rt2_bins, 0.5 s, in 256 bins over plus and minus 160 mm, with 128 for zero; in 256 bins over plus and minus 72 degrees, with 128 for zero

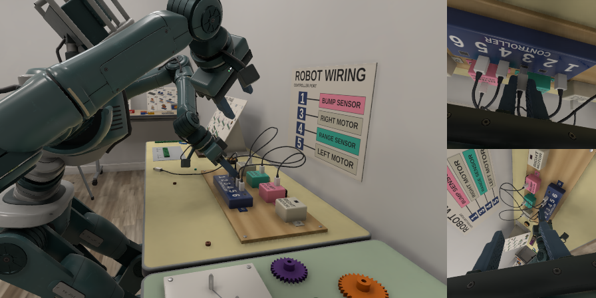R 395 -337 318, 50 61 -62, -63 -23 -74, 56. L 464 -74 78, 67 0 -74, 0 100 0, 15. Base. Camera 221 -890 359, 25 94 -24, 97 -25 1

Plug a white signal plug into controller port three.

0 128 128 128 128 128 128 126 129 128 111 127 129 127 255 128 128 128
